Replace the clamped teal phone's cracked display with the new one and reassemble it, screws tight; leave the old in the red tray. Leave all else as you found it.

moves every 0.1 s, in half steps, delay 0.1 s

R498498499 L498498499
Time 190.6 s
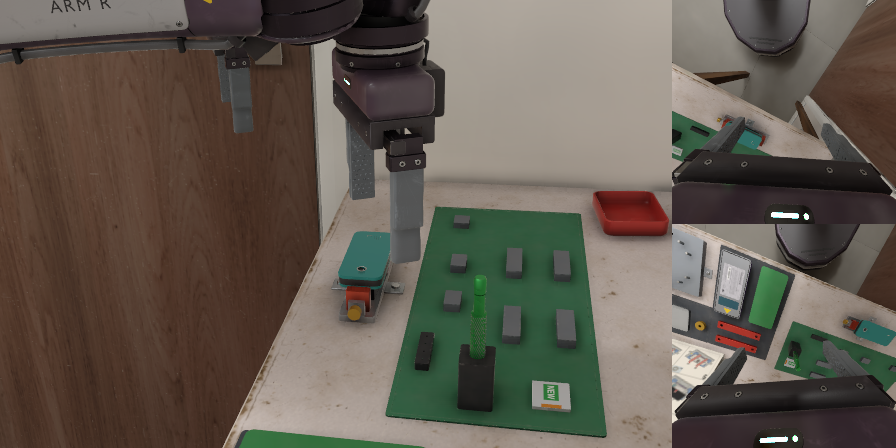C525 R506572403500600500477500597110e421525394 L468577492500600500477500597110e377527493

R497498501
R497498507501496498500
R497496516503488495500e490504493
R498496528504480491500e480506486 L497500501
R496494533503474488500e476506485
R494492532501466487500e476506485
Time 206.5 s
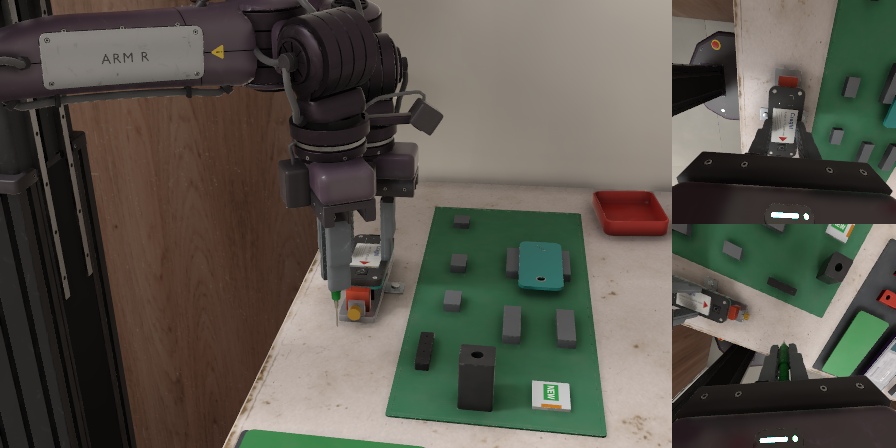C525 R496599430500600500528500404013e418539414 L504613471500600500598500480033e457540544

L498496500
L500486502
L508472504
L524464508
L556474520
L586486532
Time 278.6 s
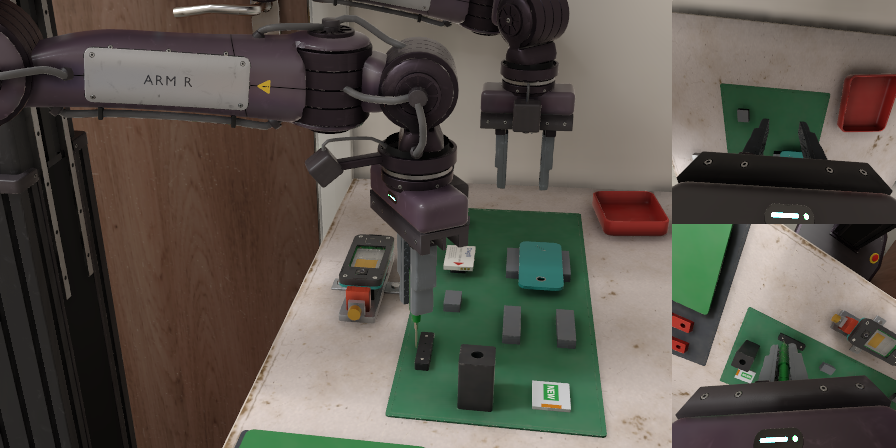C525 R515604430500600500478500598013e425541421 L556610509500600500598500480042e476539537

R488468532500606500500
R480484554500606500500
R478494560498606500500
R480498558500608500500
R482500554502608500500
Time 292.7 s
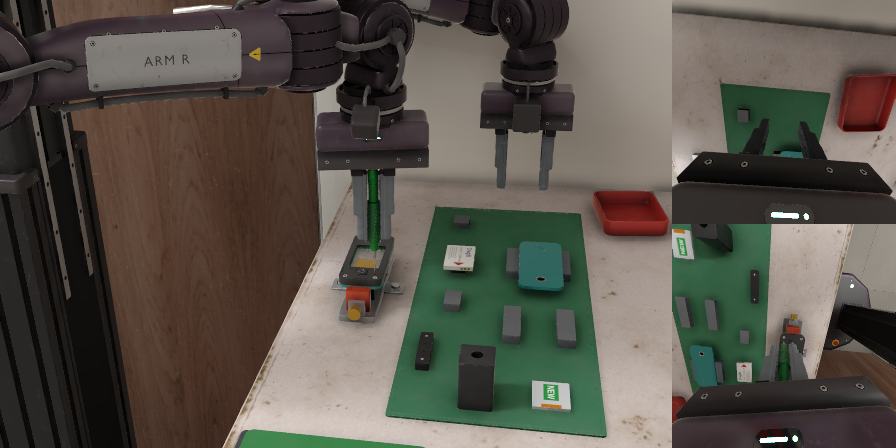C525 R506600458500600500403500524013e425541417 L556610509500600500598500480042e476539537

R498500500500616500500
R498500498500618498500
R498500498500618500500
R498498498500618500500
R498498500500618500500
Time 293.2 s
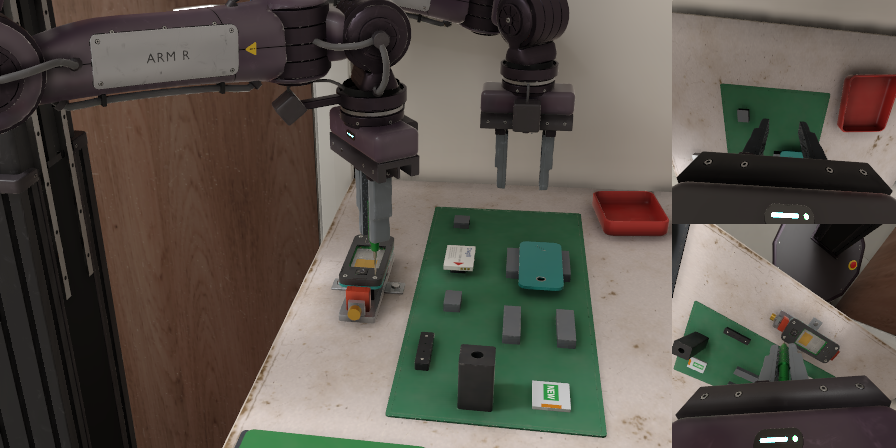C525 R506601458500600500480500598013e427541417 L556610509500600500598500480042e476539537

R498500500500616500500
R498498500500616500500e528502512
R498498500500618500500
R498498500500618500500
R498500498498616500500
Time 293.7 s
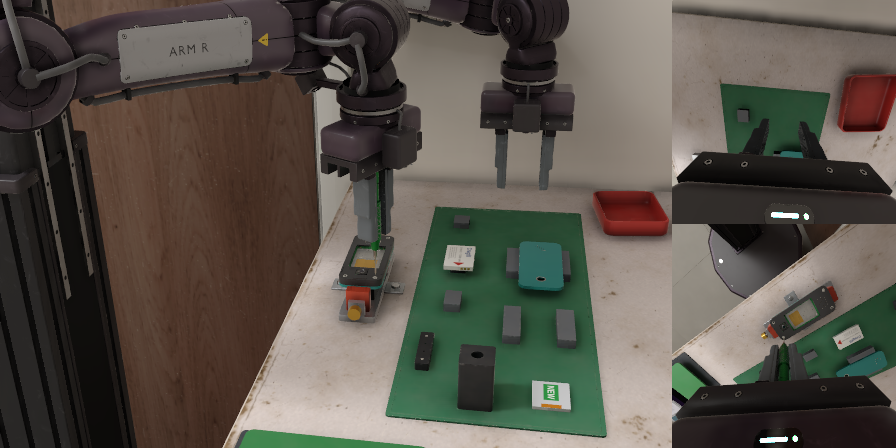C525 R506601458500600500579500561013e433541419 L556610509500600500598500480042e476539537

R498498500500618500500e518500508
R498498500500618500500e504500504
R496500498500616500500e500500502
R498500498500618500500e500502502
R498498500500618500500e500502502
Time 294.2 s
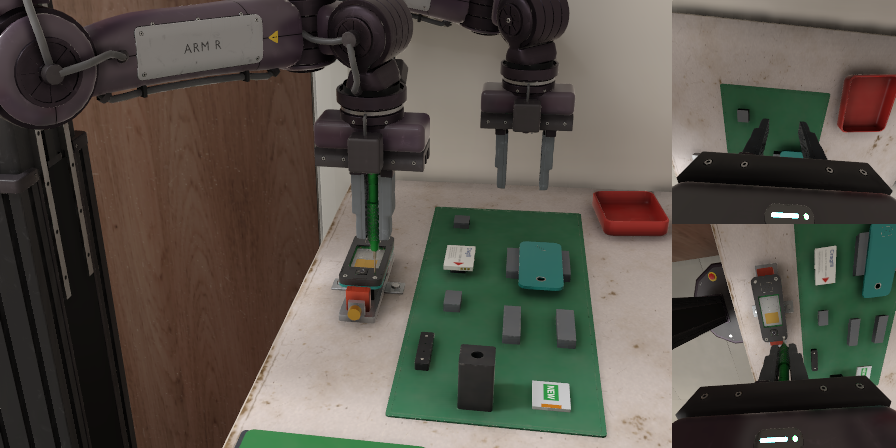C525 R506601458500600500589500455013e435541420 L556610509500600500598500480042e476539537

R498498498500616500500e500500502
R498500498500600498500
R498504500500580498500e498500510
R498502500500546500500
hold
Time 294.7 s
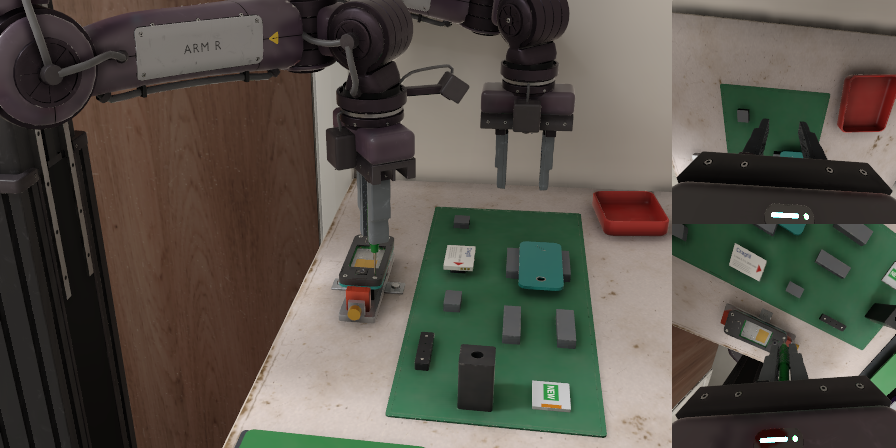C525 R506601458500600500528500404013e435541421 L556610509500600500598500480042e476539537

hold
hold
R498500498500450500500
R498502498500400500500
R496502498500384500500
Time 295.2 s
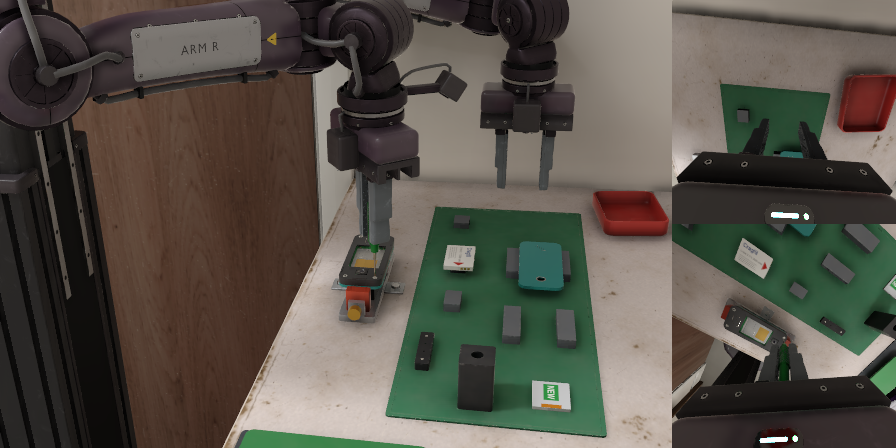C525 R506601458500600500561500420013e433541420 L556610509500600500598500480042e476539537

R496502498500382498500
R496504498500380500500
R498504498500380500500
R498504498500380500500
R496504498500380500500
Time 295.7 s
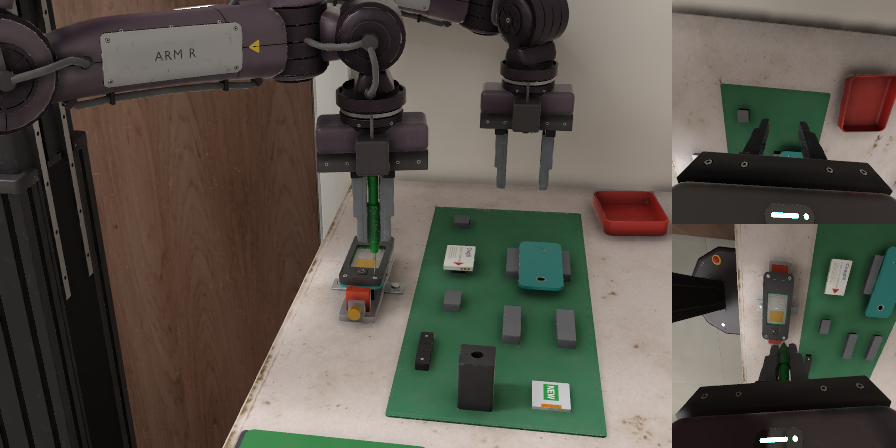C525 R506601458500600500598500520013e428541417 L556610509500600500598500480042e476539537

R496504498500380500500
R498504498500380500500
R498504498500382500500
R498504498500380500500
R498504498500380500500
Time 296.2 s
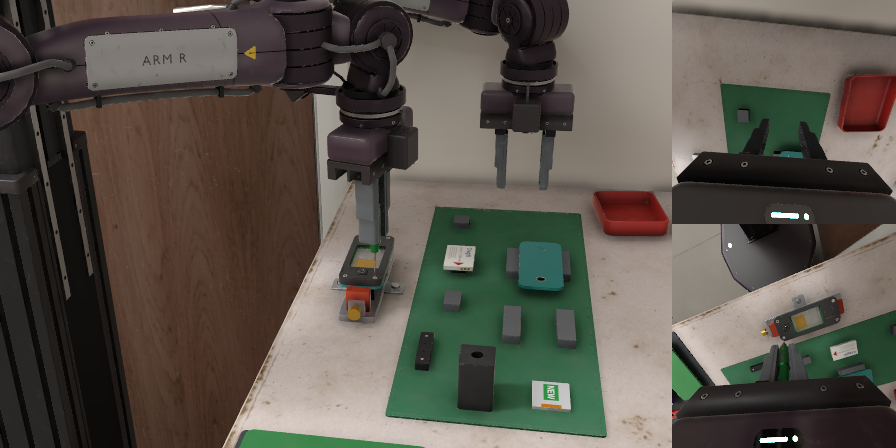C525 R506601458500600500524500597013e425540417 L556610509500600500598500480042e476539537

R498504498500382500500
R498504498500380500500
R498504498500380500500
R496504498500380498500
R496504498500380498500
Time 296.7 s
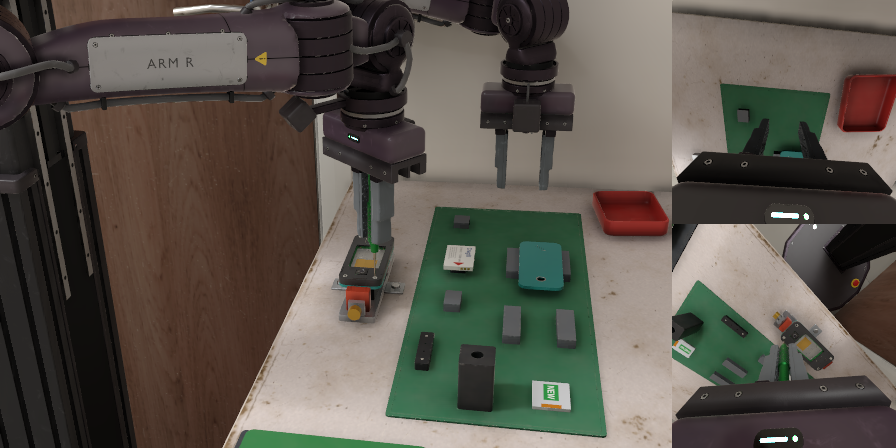C525 R506601458500600500423500564013e426541419 L556610509500600500598500480042e476539537

R498504498498380500500
R498504500498380500500
R498504498500380500500
R498504498500380500500e534502510
R498504498500382500500
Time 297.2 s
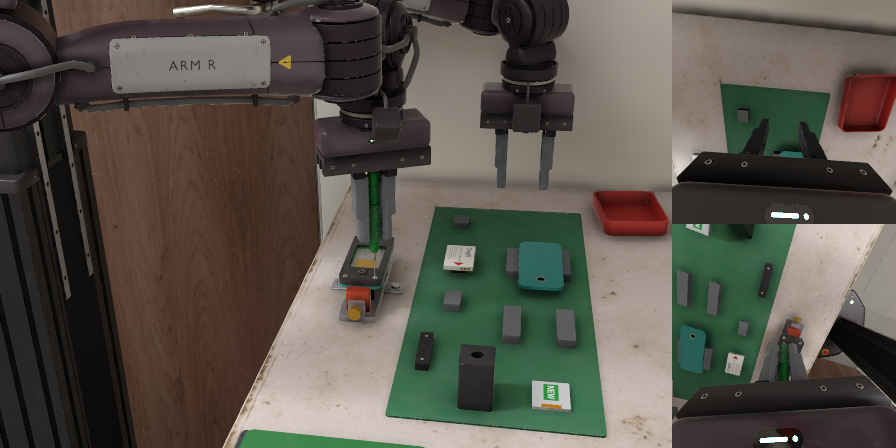C525 R506601458500600500409500458013e432541422 L556610509500600500598500480042e476539537

R498504498500382500500e520500500
R496504498500380500500e506500496
R496504498500380500500e502500490
R496504498500380500500e502500494
R496504498500380500500e506500494
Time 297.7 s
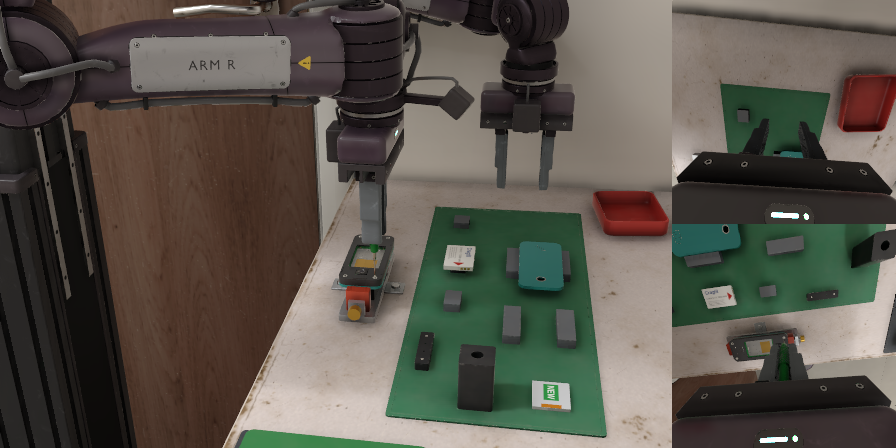C525 R506601458500600500498500400013e434541422 L556610509500600500598500480042e476539537

R496504498500380500500e504500498
R496504498500380500500e506500498
R496504498500380500500e508500498
R498504498498392500500
R498500498498448500500
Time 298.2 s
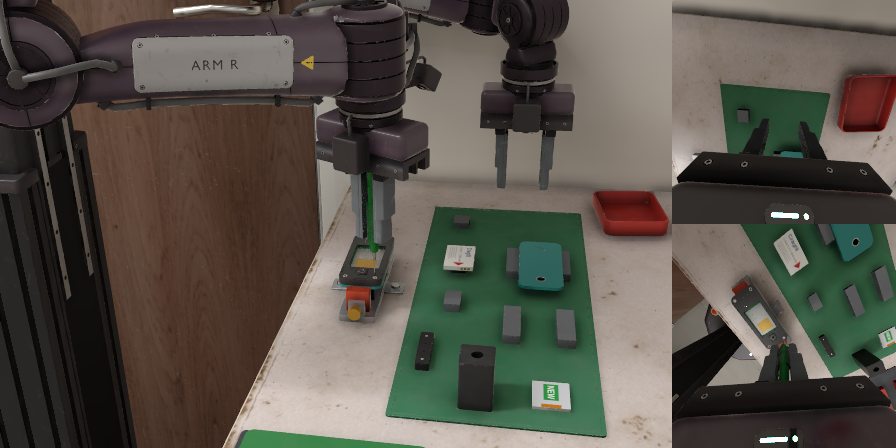C525 R506601458501600500588500452013e435541422 L556610509500600500598500480042e476539537

R498496500500512502500
R498496500500566500500
R498496500500602500500
R498496498500616498500
R498498498500618498500
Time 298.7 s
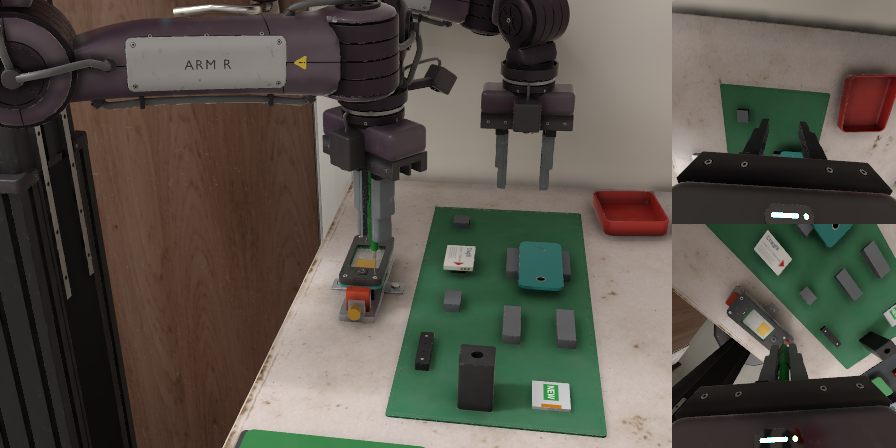C525 R506600458500600500543500410013e431541423 L556610509500600500598500480042e476539537

R498500498500618500500
R498500500500616500500
R500498500500616500500
R500498500500618498500
R496500500500618500500
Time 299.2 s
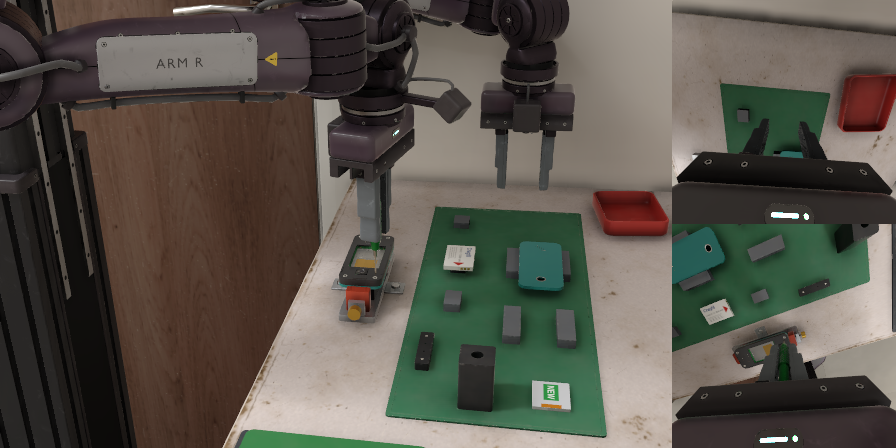C525 R506600458500600500437500423013e426541419 L556610509500600500598500480042e476539537

R498498498500616500500
R498498498498618500500
R498500500498618500500
R500500500500616500500
R500498500500616498500
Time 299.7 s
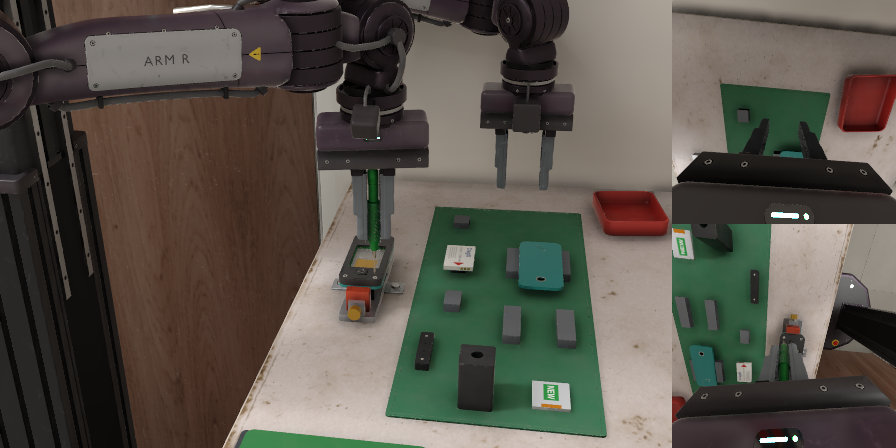C525 R506601458500600500403500523013e425540417 L556610509500600500598500480042e476539537

R498498500500618500500
R498498498500618500500
R496500498500618500500
R496500498500618500500
R498500500500618500500
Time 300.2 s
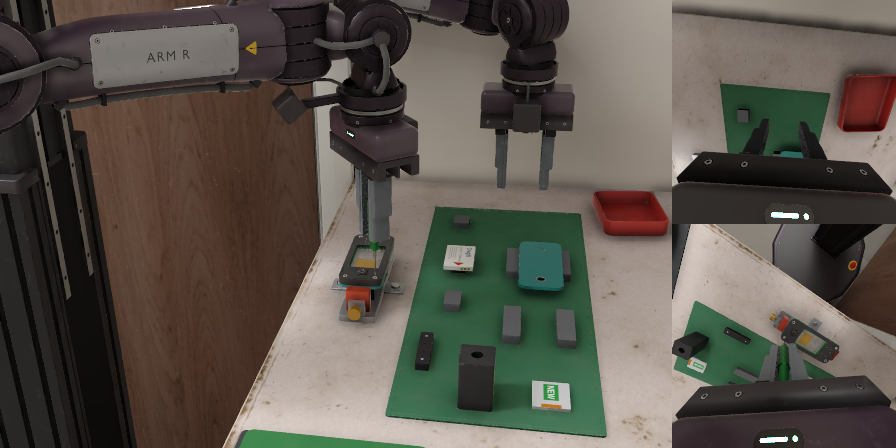C525 R506601458500600500479500598013e427541417 L556610509500600500598500480042e476539537

R500498500500618500500e526504508
R498498500500616500500
R498498500500616500500
R498498500498618500500
R498500498500618500500
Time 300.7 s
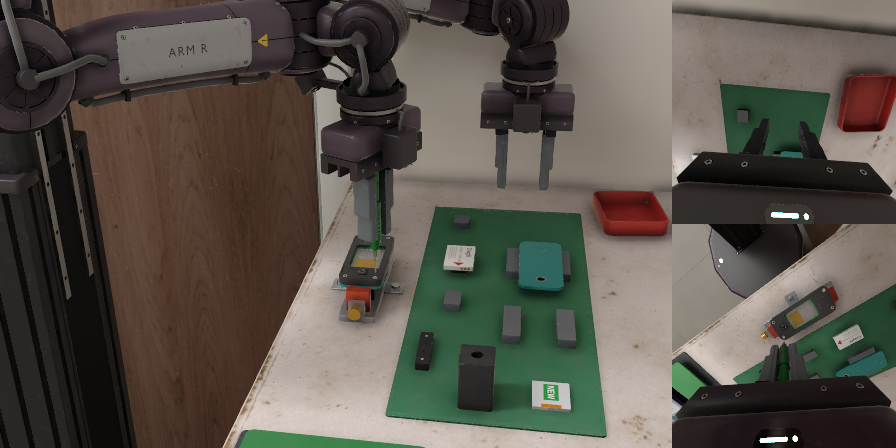C525 R506600458500600500579500561013e433541419 L556610509500600500598500480042e476539537

R498500498500618500500e514500514
R496498500500616500500e508500506
R498498500500616500500e504500502
R498498498500618500500e502500502
R498498498500618500500e500500502
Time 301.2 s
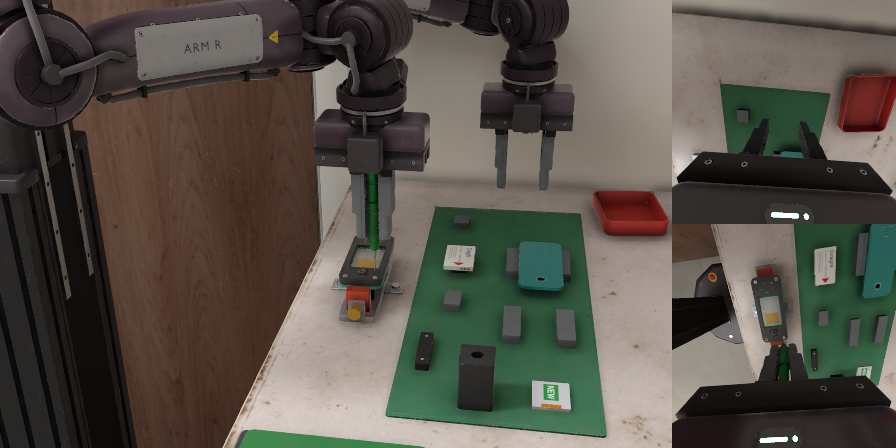C525 R506600458500600500589500455013e435541420 L556610509500600500598500480042e476539537

R498500500500614500500e498500502
R498502500500600500500e498502506
R498502498500582498500
R496502498500546498500e498500508
R498500500500514500500
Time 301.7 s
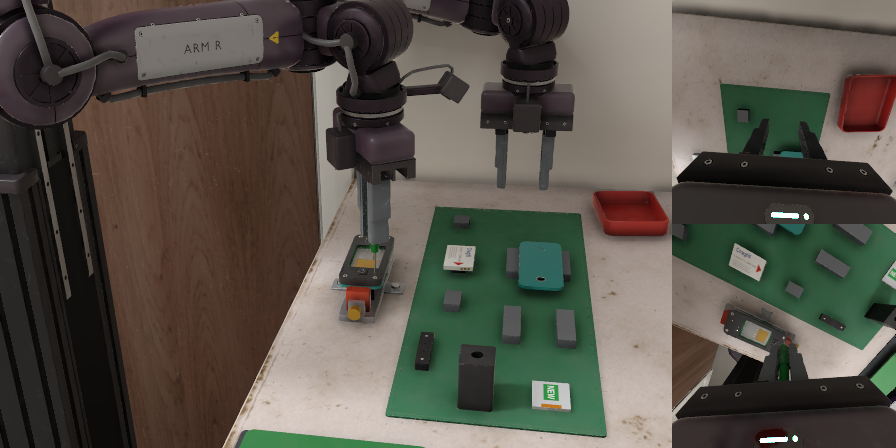C525 R506601458500600500528500404013e434541421 L556610509500600500598500480042e476539537

hold
hold
R498500498500450500500
R498502498500400500500
R496502498500384500500
